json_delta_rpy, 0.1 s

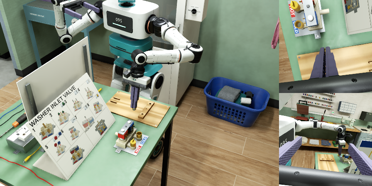R 306 -82 429, -2 99 -12, 100 3 3, 128. L 487 379 109, 19 2 -98, 16 -99 1, 3. Base. Camera 1347 1070 992, -64 -49 -59, -61 79 0

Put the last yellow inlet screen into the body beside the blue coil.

{"left": {"position": {"x": 15.3, "y": 16.9, "z": 5.7}, "grip": 0.00}}
